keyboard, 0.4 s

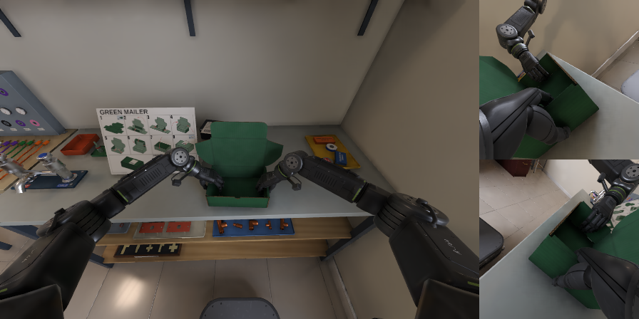R 120 577 380, 12 99 0, -99 12 6, 8, tips 13 42 104, 17 61 104, 4 64 104, -10 61 102, -23 63 91. L -119 562 388, 2 100 1, -100 2 0, 37, tips 13 -27 105, 17 -76 105, 3 -77 105, -10 -75 102, -23 -68 91. Base. Head 0 45. Camera 594, 0 71 71, 100 0 0

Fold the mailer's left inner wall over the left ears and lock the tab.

R> x8 L> x31 thumb 3 -27 -12 index -1 16 0 middle 1 9 0 ring 0 4 0 little 0 -6 0
